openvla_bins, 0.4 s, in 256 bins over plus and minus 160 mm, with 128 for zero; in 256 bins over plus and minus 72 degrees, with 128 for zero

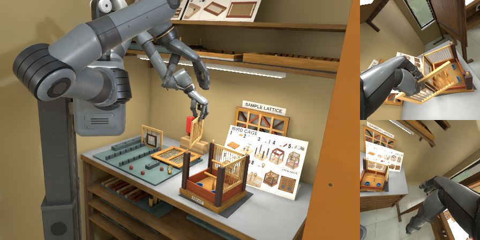R 13 -110 879, -6 96 29, 98 -1 22, 96, tips 17 -13 122, 29 106 123, 6 107 125, -18 107 121. L 92 -11 1454, -6 96 26, -93 -14 33, 1, tips 17 -39 123, 24 -56 126, 6 -57 124, -13 -38 59. Camera 1588, 6 -96 -29

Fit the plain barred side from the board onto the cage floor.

128 128 128 128 128 128 255 128 128 128 128 128 128 128 128 128 128 128 128 140 120 95 125 152 133 0 128 128 128 128 128 128 128 128 128 128 128 128
